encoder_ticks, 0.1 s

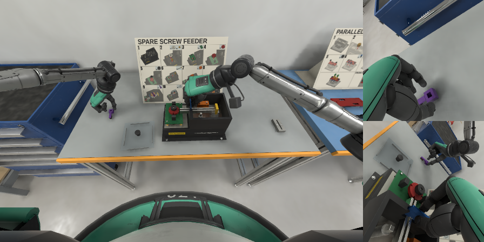R joints 56 47 -60 110 85 -56 -41, 445 -36 1042, 24 12 -96, 2 99 13, 0, tips 15 38 124, 17 54 126, 6 45 64, -10 42 57, -22 41 52. L joints 90 42 -115 75 73 -88 138, 521 357 928, 2 -8 -100, 19 -98 8, 18, tips 15 -24 124, 15 -69 125, 6 -43 74, -10 -40 66, -21 -39 60. Torso joints 364. Base. Head 0 52. Camera 86 0 1413, 59 0 -80, 0 -100 0
2689,2580,1361,3303,3011,1409,1585,0,15,38,124,17,54,126,6,45,64,-10,42,57,-22,41,52,3071,2527,740,2896,2874,1052,3620,18,15,-24,124,15,-69,125,6,-43,74,-10,-40,66,-21,-39,60,364,0,0,2048,2047,2639

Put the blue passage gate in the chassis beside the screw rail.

2688,2579,1360,3303,3011,1409,1584,0,15,36,124,16,56,126,6,45,65,-10,43,57,-21,41,52,3055,2520,741,2886,2869,1063,3625,20,15,-22,124,15,-71,125,6,-44,74,-10,-40,65,-21,-39,60,364,0,0,2048,2047,2639
